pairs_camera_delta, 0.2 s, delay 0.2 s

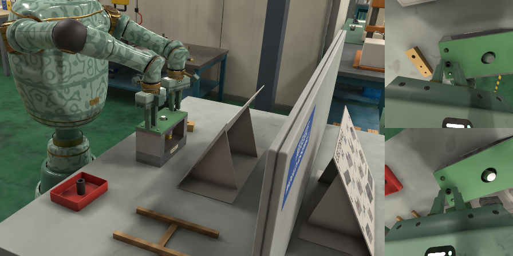R -144 -15 1315, -5 91 41, 55 -32 77, 21. L -68 -82 1474, -5 91 41, -71 25 -66, 22. Base. Camera 687, 5 -91 -41

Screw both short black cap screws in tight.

R: position x=+0 y=+0 z=+0 rotation rx=+2.6 ry=-49.7 rz=-22.0 | L: position x=+0 y=+0 z=+0 rotation rx=+2.7 ry=-49.6 rz=-22.0 | base forward=+0 left=+0 turn_left=+0.0
